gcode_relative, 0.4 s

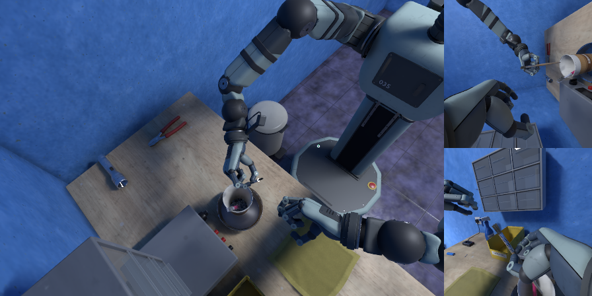R 636 -102 238, 4 85 -52, 99 3 13, 0, tips 15 30 90, 16 45 92, 6 37 56, -8 35 50. L 674 27 318, 71 -36 -61, 22 93 -29, 21, tips 13 -16 91, 13 -63 92, 6 -37 62, -8 -34 55. Camera 810 54 896, -26 -39 -88, -72 69 -9

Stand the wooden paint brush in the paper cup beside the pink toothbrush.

T1 G91 G1 X4.5 Y2.2 Z-48.6 A0.0 B0.2 C-0.4 S0.5
T2 G91 G1 X0.0 Y0.0 Z0.0 A0.0 B0.0 C0.0 S21.8
